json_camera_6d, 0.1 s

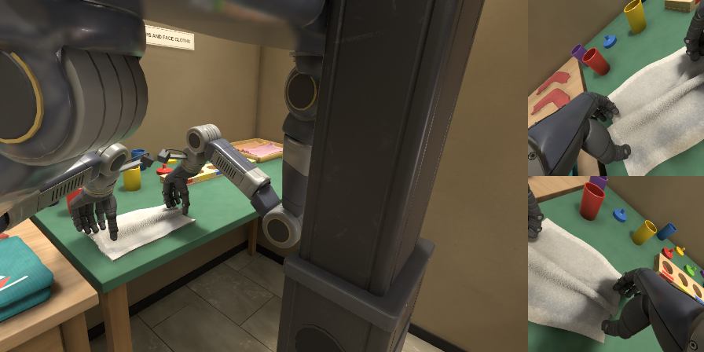R -253 88 856, -2 97 23, -77 -16 62, 58, tips 15 10 125, 21 83 126, 4 84 126, -13 84 122, -27 86 109. L -380 131 704, 3 95 30, 77 17 -62, 59, tips 15 -10 124, 21 -84 125, 4 -83 125, -12 -84 122, -28 -86 109. Base. Camera 417, 7 -94 -33
{"right": {"position": [-0.253, 0.088, 0.856], "rotation": [-0.642, 0.169, -0.748, -0.766, -0.162, 0.622], "gripper": 0.058, "thumb": [0.015, 0.010, 0.125], "index": [0.021, 0.083, 0.126], "middle": [0.004, 0.084, 0.126], "ring": [-0.013, 0.084, 0.122], "little": [-0.027, 0.086, 0.109]}, "left": {"position": [-0.380, 0.131, 0.704], "rotation": [0.638, -0.251, 0.728, 0.769, 0.166, -0.617], "gripper": 0.059, "thumb": [0.015, -0.010, 0.124], "index": [0.021, -0.084, 0.125], "middle": [0.004, -0.083, 0.125], "ring": [-0.012, -0.084, 0.122], "little": [-0.028, -0.086, 0.109]}, "base": [0.000, 0.000, 0.000]}

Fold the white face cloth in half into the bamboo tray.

{"right": {"position": [-0.253, 0.088, 0.856], "rotation": [-0.642, 0.169, -0.747, -0.766, -0.160, 0.622], "gripper": 0.058, "thumb": [0.015, 0.011, 0.125], "index": [0.021, 0.083, 0.126], "middle": [0.004, 0.084, 0.126], "ring": [-0.013, 0.084, 0.122], "little": [-0.027, 0.086, 0.109]}, "left": {"position": [-0.380, 0.131, 0.704], "rotation": [0.638, -0.251, 0.728, 0.769, 0.167, -0.617], "gripper": 0.058, "thumb": [0.015, -0.010, 0.124], "index": [0.021, -0.084, 0.125], "middle": [0.004, -0.084, 0.125], "ring": [-0.012, -0.084, 0.122], "little": [-0.028, -0.086, 0.109]}, "base": [0.000, 0.000, 0.000]}
